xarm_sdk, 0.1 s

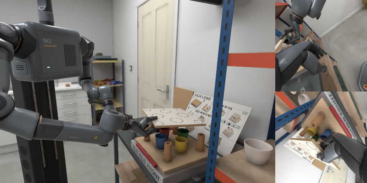R 565 105 216, 45 85 26, 14 22 -97, 6, tips 18 36 123, 25 58 124, 6 58 123, -14 43 56. L 313 105 113, 0 -1 -100, -83 56 -1, 36, tips 17 -21 123, 26 -73 124, 6 -73 125, -13 -40 66. Base. Camera 782 -542 498, -42 88 -21, 90 43 0
right.set_servo_cartesian([565.4, 104.9, 215.8, -75.0, -1.3, -28.2])
right.set_gripper_position(53)
right.move_thumb(17.6, 35.7, 123.1)
right.move_index(24.5, 58.0, 124.1)
right.move_middle(5.6, 58.4, 123.3)
right.move_ring(-13.6, 43.1, 56.1)
left.set_servo_cartesian([312.9, 104.8, 112.7, -179.7, -0.2, -124.1])
left.set_gripper_position(315)
left.move_thumb(17.1, -21.0, 123.3)
left.move_index(25.9, -73.2, 124.3)
left.move_middle(5.6, -73.0, 124.7)
left.move_ring(-13.1, -40.2, 66.3)
base.move(0.0, 0.0, 0.0)

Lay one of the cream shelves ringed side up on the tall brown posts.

right.set_servo_cartesian([581.4, 93.9, 195.3, -69.8, -1.5, -22.9])
right.set_gripper_position(0)
right.move_thumb(21.0, 67.5, 107.9)
right.move_index(23.4, 40.4, 116.7)
right.move_middle(5.6, 41.8, 115.4)
right.move_ring(-13.4, 43.2, 56.1)
left.set_servo_cartesian([311.6, 104.9, 113.1, -179.6, -0.2, -124.1])
left.set_gripper_position(319)
left.move_thumb(17.1, -21.0, 123.2)
left.move_index(26.2, -73.6, 124.8)
left.move_middle(5.6, -72.9, 124.7)
left.move_ring(-13.2, -40.2, 66.4)
